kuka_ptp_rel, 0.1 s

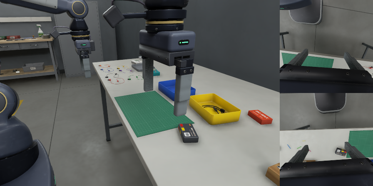R joints -39 20 -13 86 -13 84 28, 426 -94 210, 0 0 -100, 0 100 0, 110. L joints 10 -6 1 107 -20 77 -5, 330 338 166, 0 0 -100, 0 100 0, 110. Torso joints 443. Camera 264 -363 346, 36 85 -39, 92 -40 -2

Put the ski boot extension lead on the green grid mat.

R: PTP_REL {A1 0.05, A2 -0.08, A3 -0.03, A4 -0.07, A5 -0.01, A6 0.12, A7 -0.10}
